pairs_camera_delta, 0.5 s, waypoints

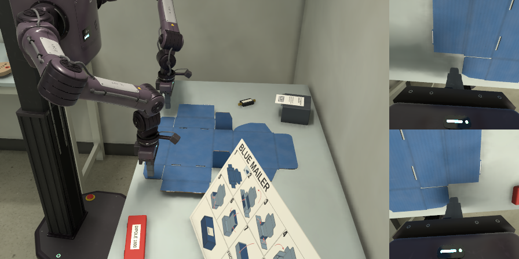R -144 140 1346, 0 84 55, -8 55 -83, 0. L -112 -101 1714, 0 84 55, -7 55 -83, 0. Base. Camera 1702, 0 -84 -55

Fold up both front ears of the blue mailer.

R: position x=+0 y=+11 z=+5 grip=+1 | L: position x=+2 y=+12 z=+2 rotation rx=+0.0 ry=+0.2 rz=+0.2 | base forward=+0 left=+0 turn_left=+0.0
